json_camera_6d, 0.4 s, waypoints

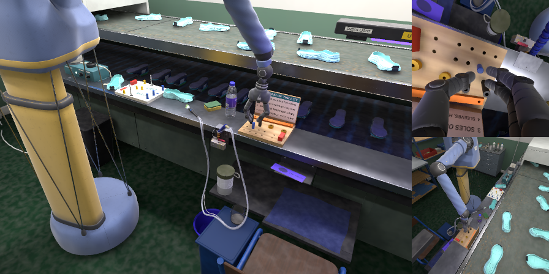R 264 -103 1492, -9 83 55, -95 -23 19, 21, tips 0 -22 176, 15 21 178, -15 21 178. Base. Camera 1562, 1 -83 -55
{"arm": {"position": [0.264, -0.103, 1.492], "rotation": [-0.284, 0.513, -0.810, -0.955, -0.229, 0.190], "gripper": 0.021, "thumb": [0.000, -0.022, 0.176], "index": [0.015, 0.021, 0.178], "middle": [-0.015, 0.021, 0.178]}, "base": [0.000, 0.000, 0.000]}

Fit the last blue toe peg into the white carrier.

{"arm": {"position": [0.264, -0.084, 1.505], "rotation": [-0.294, 0.512, -0.807, -0.952, -0.232, 0.200], "gripper": 0.021, "thumb": [0.000, -0.022, 0.176], "index": [0.015, 0.021, 0.178], "middle": [-0.015, 0.021, 0.178]}, "base": [0.000, 0.000, 0.000]}
